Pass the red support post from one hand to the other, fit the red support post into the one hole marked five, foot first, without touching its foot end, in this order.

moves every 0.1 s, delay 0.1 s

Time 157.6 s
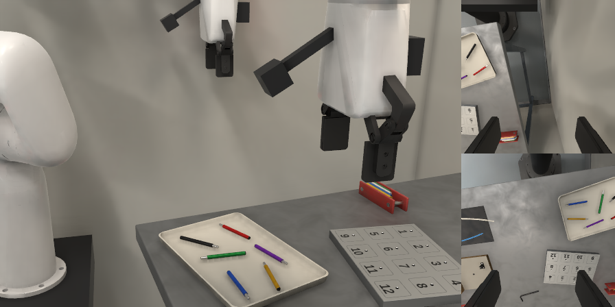C519 R530545372500600500477500597089e463481289 L493540489500600500477500597089e410480422

hold
R497501506500502500500
R493503514500506500500
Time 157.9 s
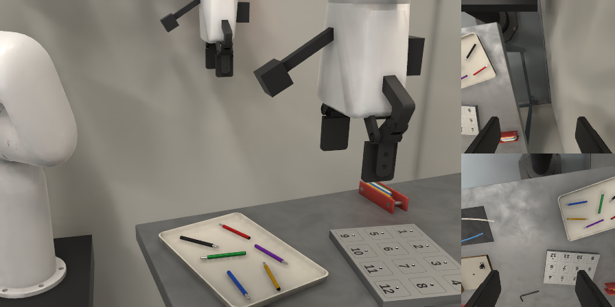C519 R530545372500600500478500598089e463481289 L493540489500600500477500597089e410480422

R487506527500511500500
R484508536500515500500
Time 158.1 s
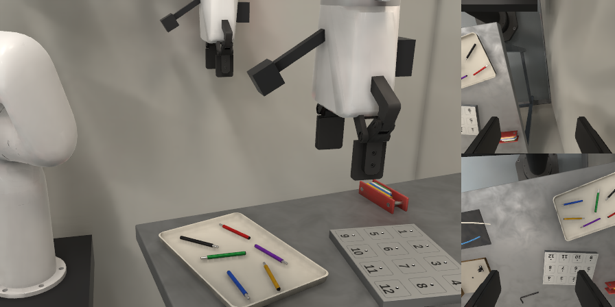C519 R528546376500600500483500599089e463481291 L493540489500600500477500597089e410480422

R480512542500516500500
R479514544500516500487
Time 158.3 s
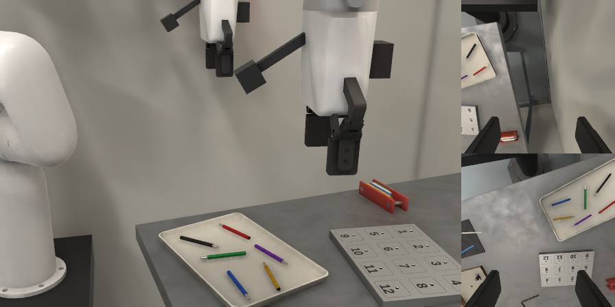C519 R524548384500600500495500600089e465483294 L493540489500600500477500597089e410480422

R479515544500515500500
R480517543500515500475
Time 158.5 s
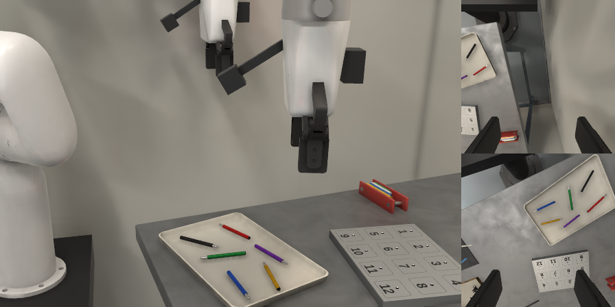C519 R520551394500600500507500600081e468485299 L493540489500600500477500597089e410480422

R480519542500515499500
R480521542501515499482
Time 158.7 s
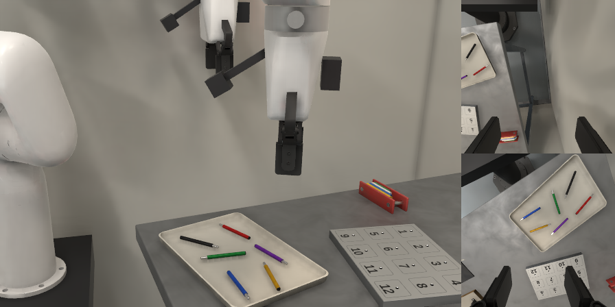C519 R516554403499600499518501598062e470488305 L493540489500600500477500597089e410480422

R480523542501515500500
R482525540501515500481
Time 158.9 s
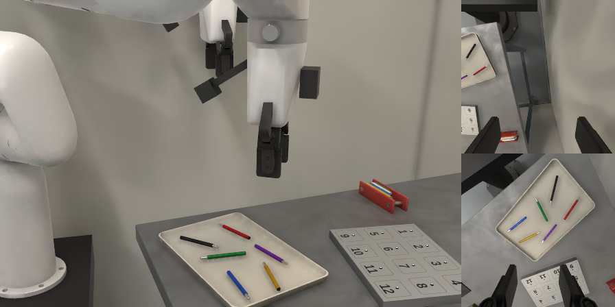C519 R511559412500600500529500596049e472492311 L493540489500600500477500597089e410480422

R483527538500516500500
R483529536500517500481
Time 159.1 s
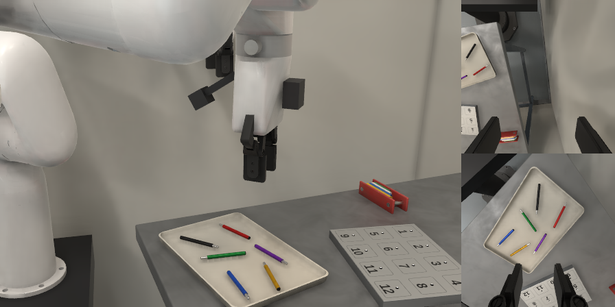C519 R508564420500600500540500592035e473497318 L493540489500600500477500597089e410480422

R486532533501517499500
R487534528501517499500
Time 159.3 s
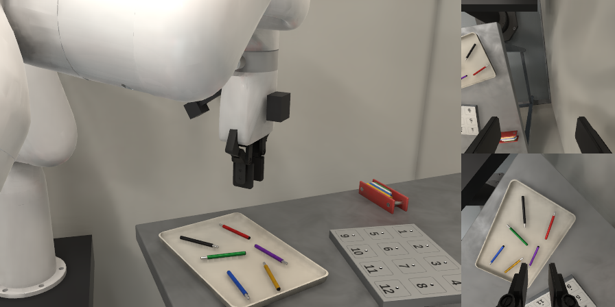C519 R504571428499600499551501586022e473503325 L493540489500600500477500597089e410480422

R490533521501516500500
R494530514501514500500
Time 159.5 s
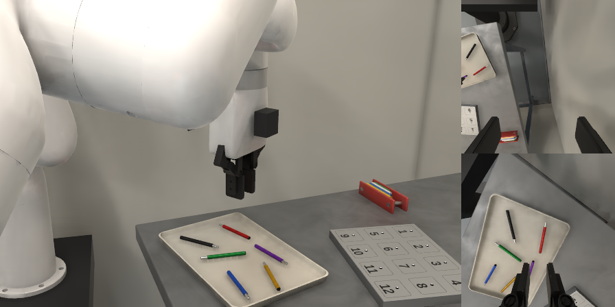C519 R501578433500600500561500579022e473508330 L493540489500600500477500597089e410480422

R498524508500510500500
R498518504500505500500
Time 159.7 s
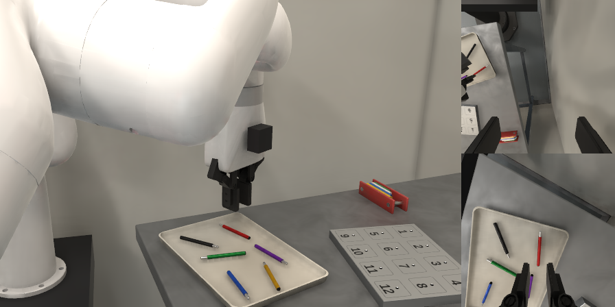C519 R501584435500600500569500573022e472512333 L493540489500600500477500597089e410480422

R499511502501502499500
hold
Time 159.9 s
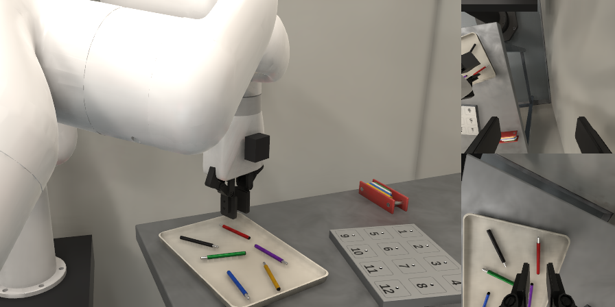C519 R500587436500600500571501571022e472514334 L493540489500600500477500597089e410480422

R500500500
R501500500500500500500
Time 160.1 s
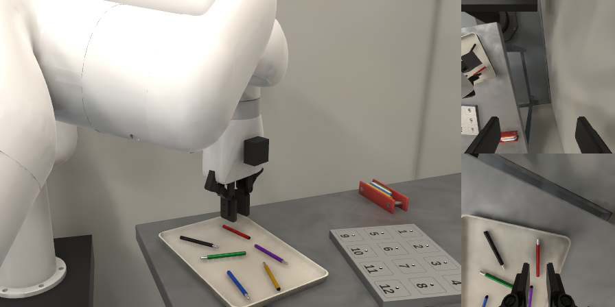C519 R500588436500600500571499571022e472513334 L493540489500600500477500597089e410480422

R501501499
hold
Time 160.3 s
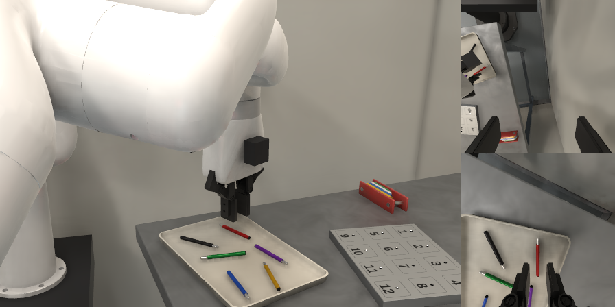C519 R500588436500600500571500571022e472513334 L493540489500600500477500597089e410480422

R500501500
R500508500
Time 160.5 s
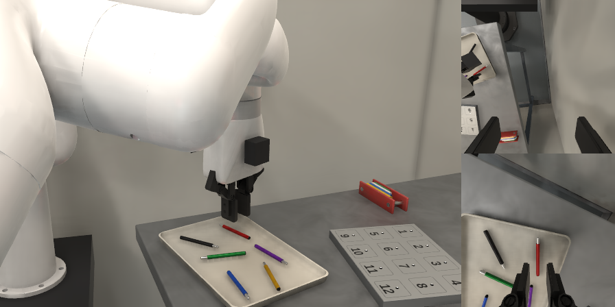C519 R501588436500600500571500571022e472513334 L493540489500600500477500597089e410480422

R500515500
R500518500
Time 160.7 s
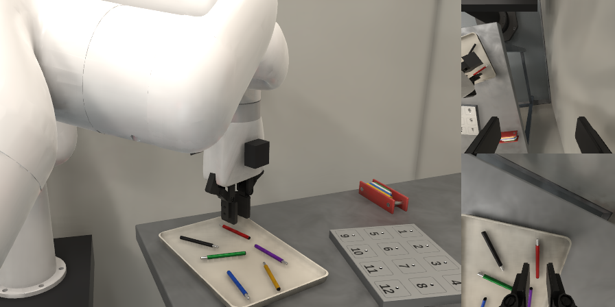C519 R500590436500600500571500571022e472513334 L493540489500600500477500597089e410480422

R500514500
R500508500
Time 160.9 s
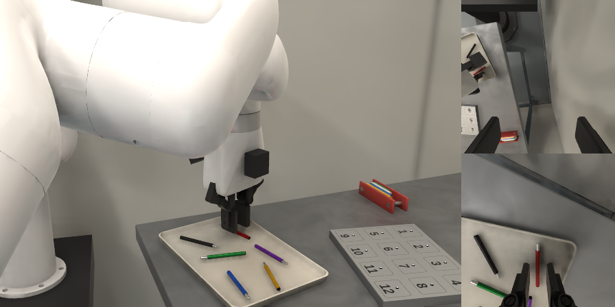C519 R500594436500600500571500571022e473514334 L493540489500600500477500597089e410480422

R500504500
hold
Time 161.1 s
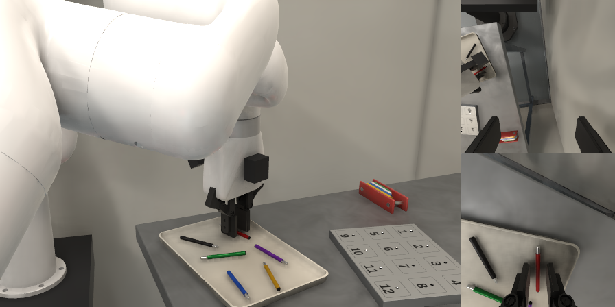C519 R500595436500600500571500571022e473515334 L493540489500600500477500597089e410480422

hold
R500500500500500500478
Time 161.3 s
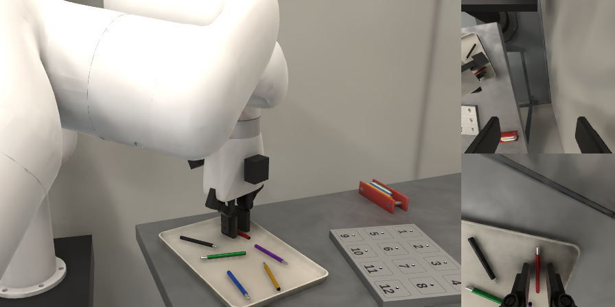C519 R500595436500600500571500571022e473515334 L493540489500600500477500597089e410480422

hold
hold
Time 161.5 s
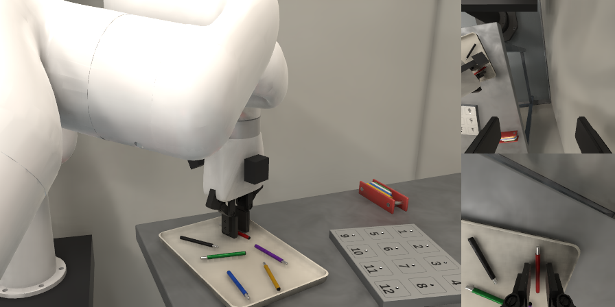C519 R500595436500600500571500571013e473515334 L493540489500600500477500597089e410480422

hold
hold
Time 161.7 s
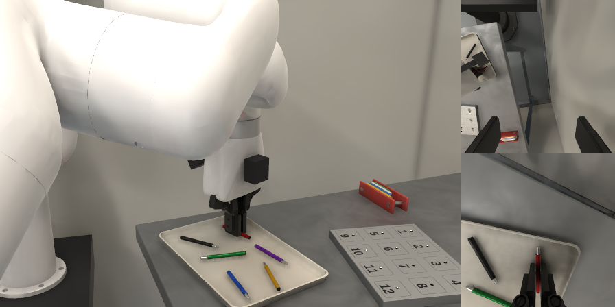C519 R500595436500600500571500571005e473515334 L493540489500600500477500597089e410480422

hold
R501493500501499498500 L506499493500504501500
R502485500501496496500 L514498485499508502500
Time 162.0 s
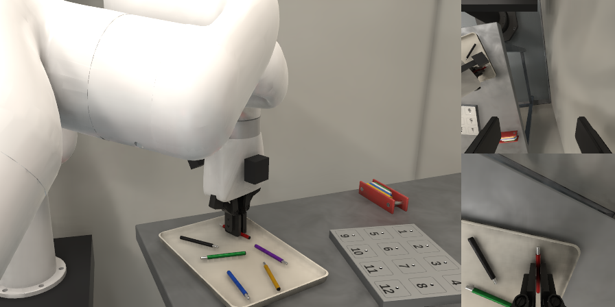C519 R500595436500600500571500571005e473515334 L493540489500600500477500597089e410480422

R504480500502492491500 L523497475499513504500
R506483499501490487500 L529496470498515505500
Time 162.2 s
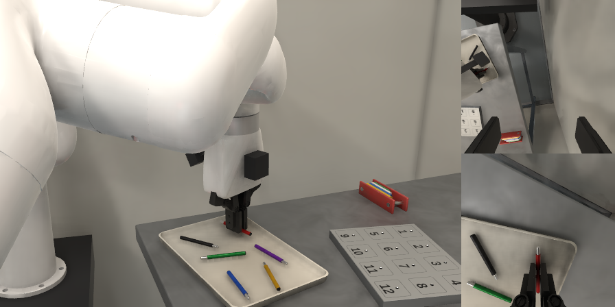C519 R501592436503600501569497572005e472513333 L495540486499600500483500599089e411480423

R506484499501488485500 L534496464498517505500
R509483500501488484500 L534497463498517505487
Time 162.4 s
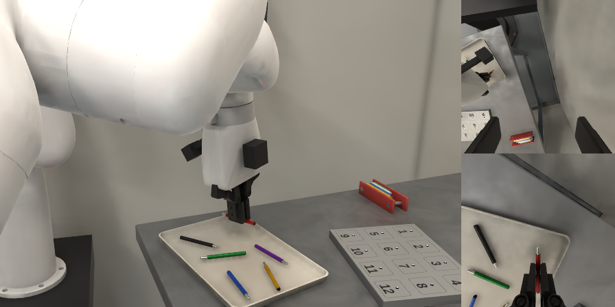C519 R502589436512599503563491577005e470510332 L501539480495600499494501600089e413479426

R510483499501488484500 L534499462497517505500
R511485498500489484500 L534500463497517504475
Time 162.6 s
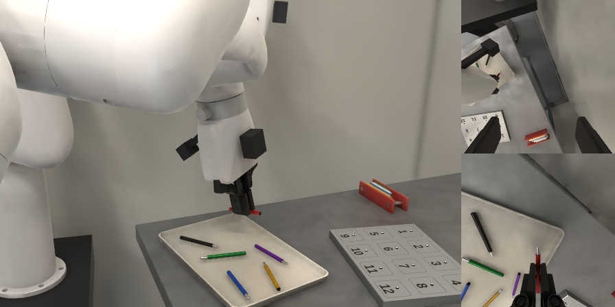C519 R504585436523597505554483582005e468506330 L508538472491600498506502600089e417479431

R512484499500488484500 L534501463497517504500
R512484499499489484500 L533502462496516504487
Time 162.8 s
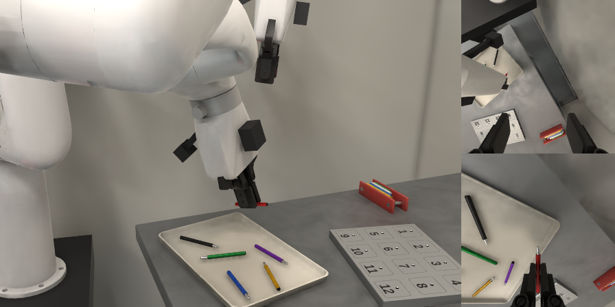C519 R506582436533594507545477586005e465503328 L516538465488599497518505598064e421479436

R514486499498489484500e488492495 L531503464496516505500
R514486499498490484500 L529505466495517505483
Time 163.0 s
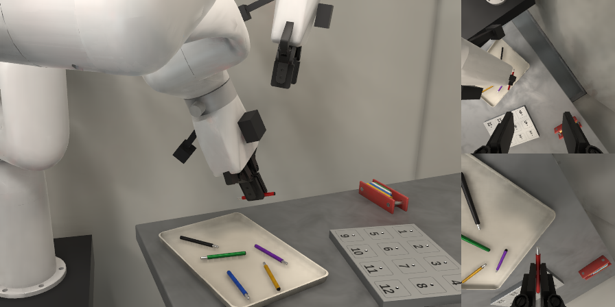C519 R509578435543590510535473590005e464501327 L523538456485599497530508595056e428480441

R515486498497490483500 L526506467495517504500
R515487498496490483500 L523508471495516504483
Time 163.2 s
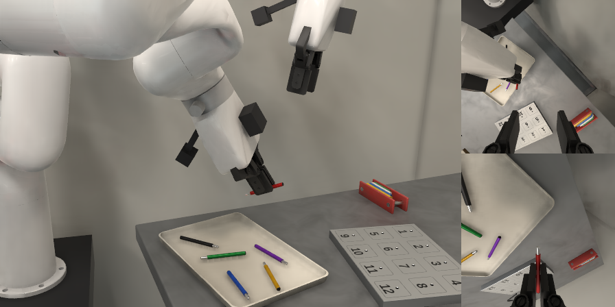C519 R512575435552585512524472593005e461500326 L529539449480598495541512590043e436483446

R514487499496490483500 L519510475495516504500
R515488499496491483500 L515512479495516504500
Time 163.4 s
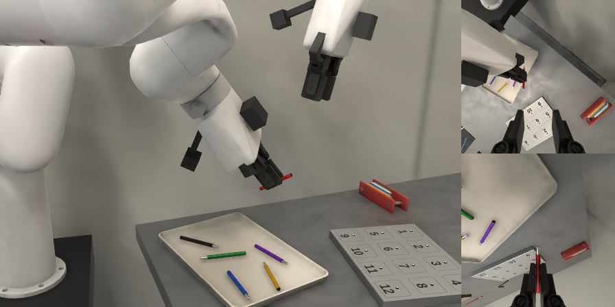C519 R515573435561578514514472595005e460499325 L534540443477597494551517584031e443487449

R515489498495492483500 L510511484495515503500
R515489498495493483500 L505511488496512503500
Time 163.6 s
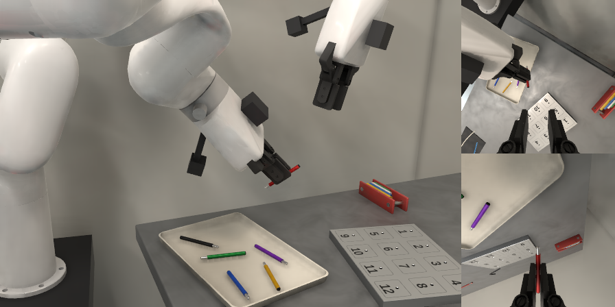C519 R518570434569571517504474596005e458498324 L537543438473596494560522577026e450490450

R515490498494493483500 L501510494497507502500
R514491498494493483500 L500510495498504501500
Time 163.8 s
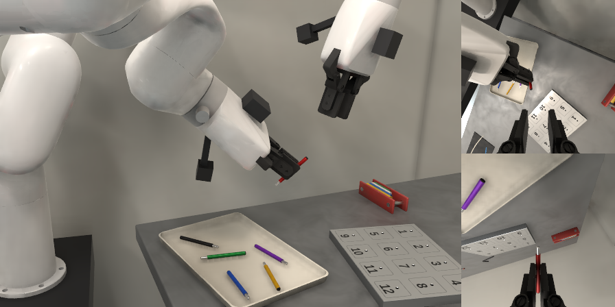C519 R522568434576562518496478597005e457498324 L538545436471595493566525570026e453493451

R514492499493494482500
R513494498493494483500
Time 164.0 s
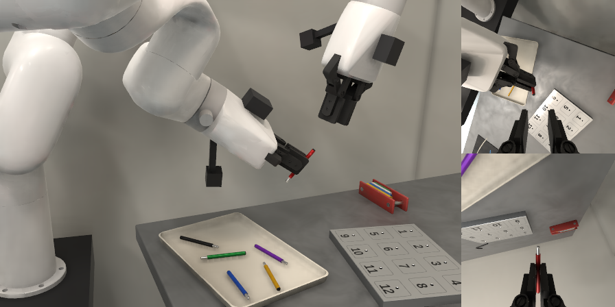C519 R525565434582554519488483598005e456497324 L538547435470595493569527568026e454493451

R512494499494495484500
R510494499495496487500
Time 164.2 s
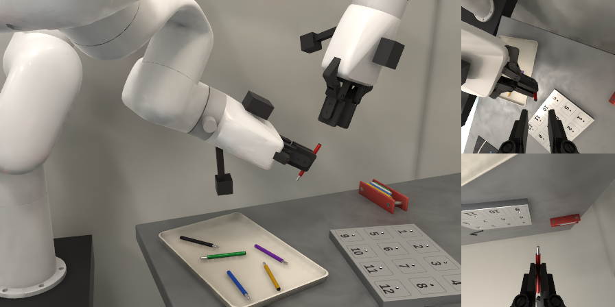C519 R527564433587544520482490598005e455498325 L538548435469595493569527567026e454493451

R507498499496498490500
R503499499497499493500
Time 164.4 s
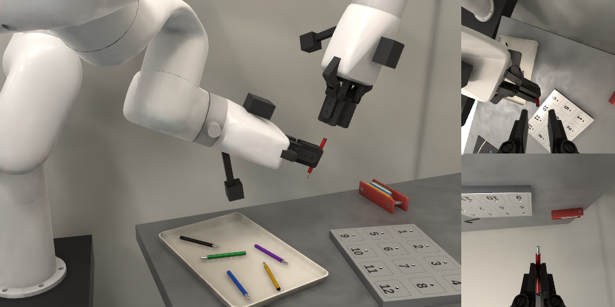C519 R530563433591536522478496598005e454499326 L538548435470595493569527567026e453493451

R502499500
hold
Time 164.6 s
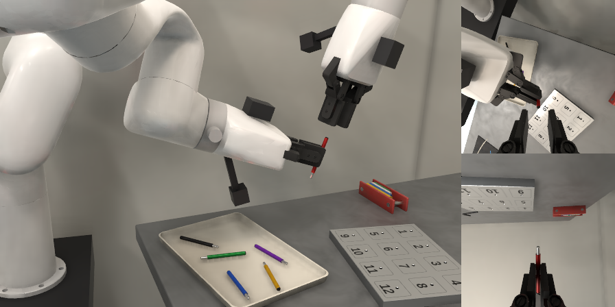C519 R531563433592532522477500597005e453499326 L538548435470595493569527567026e453493451

hold
hold
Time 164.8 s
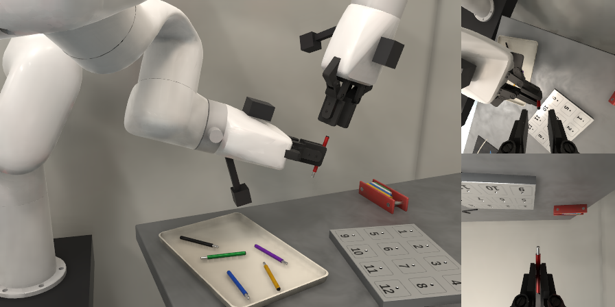C519 R531562433593531522477500597005e453499327 L538548435470595493569527567026e453493451

L497508500e496498504
L495516499e493497505
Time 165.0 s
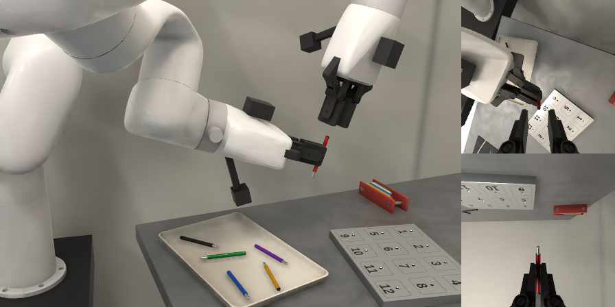C519 R531562433593531522477500597005e453499327 L538548435470595493569527567026e453493451

L495519500
L496515499
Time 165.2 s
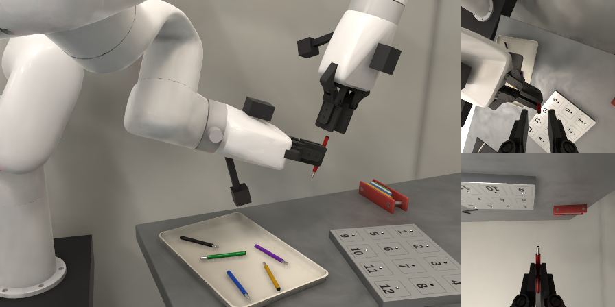C519 R531563433593531522477500597005e453499327 L537551434469595493569527568026e452493452

L497510500
L498506500
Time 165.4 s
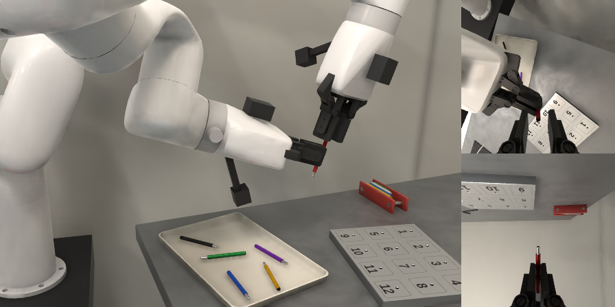C519 R531563433593531522477500597005e453499327 L536554434469595493569527567026e451492452

hold
hold
